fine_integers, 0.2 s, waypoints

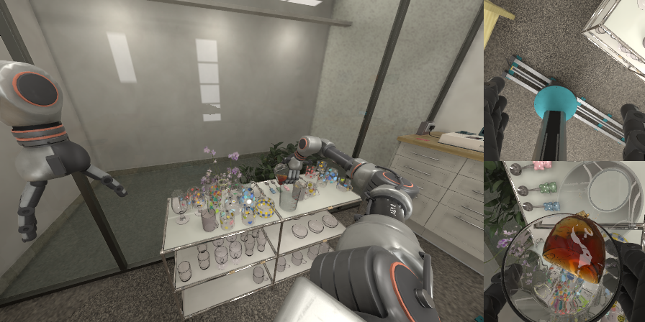R 455 -815 913, 47 -11 -87, -71 54 -45, 95, tips 0 -58 145, 23 53 146, 0 54 146, -23 53 147. L 557 -43 1118, 0 0 -100, 0 -100 0, 126, tips 0 76 145, 23 -74 147, 0 -74 147, -23 -74 147. Base. Camera 111 -69 1356, 60 -68 -42, -75 -66 0
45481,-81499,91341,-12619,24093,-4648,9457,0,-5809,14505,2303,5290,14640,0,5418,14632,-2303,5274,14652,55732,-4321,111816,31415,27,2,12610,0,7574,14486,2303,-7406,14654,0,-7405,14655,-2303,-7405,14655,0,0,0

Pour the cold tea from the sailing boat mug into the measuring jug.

45304,-81655,91365,-12095,23573,-4300,7950,0,-2154,14195,2303,3188,14564,0,3181,14548,-2303,3144,14568,55719,-4286,111822,31415,26,5,12610,0,7574,14486,2303,-7406,14654,0,-7405,14654,-2303,-7405,14655,10,12,-3
